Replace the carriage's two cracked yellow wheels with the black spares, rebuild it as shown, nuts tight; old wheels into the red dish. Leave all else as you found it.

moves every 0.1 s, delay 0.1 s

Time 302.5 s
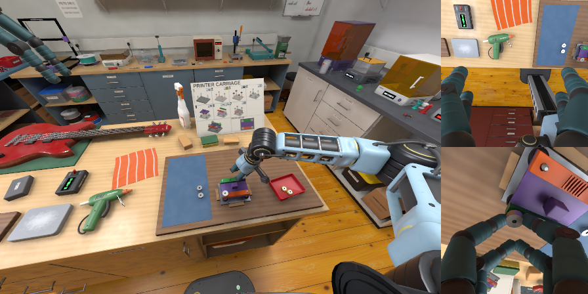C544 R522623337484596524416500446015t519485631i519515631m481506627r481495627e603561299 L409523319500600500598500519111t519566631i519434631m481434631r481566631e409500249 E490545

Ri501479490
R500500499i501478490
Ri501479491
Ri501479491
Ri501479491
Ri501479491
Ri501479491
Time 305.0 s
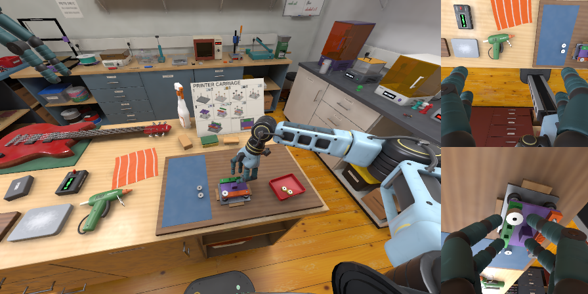C544 R521621332477596482561500421029t518478631i519522631m481522631r481478631e599560301 L409523319500600500598500519111t519566631i519434631m481434631r481566631e409500248 E490545

R507499494500425500500
R507499495500425500500
R508499497500426500500
R508499499500426500500
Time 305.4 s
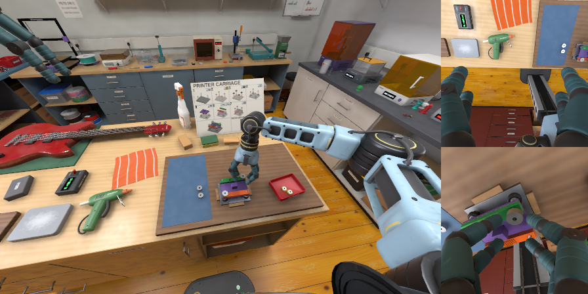C544 R524621330495596472599500484029t518478631i519523631m481522631r481477631e592561305 L409523319500600500598500519111t519566631i519434631m481434631r481566631e409499248 E490545

R508499501500426499500e477493511
R508499502500425499500e481491509
R507499504500425499500
R506500505500425499500
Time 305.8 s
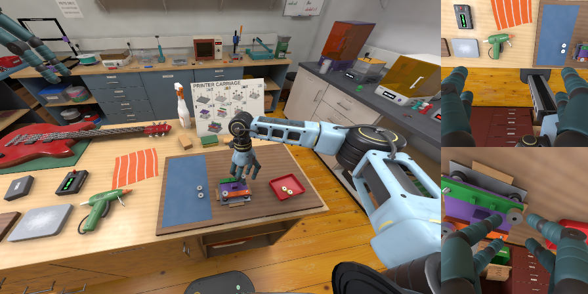C544 R527621331518596478578500563029t518478631i519522631m481522631r481477631e585559309 L409523319500600500598500519111t519566631i519434631m481434631r481566631e410499248 E490545

R504501506500425499500
R503501507499426500500
R501503507499426500500
R500504507500430499500
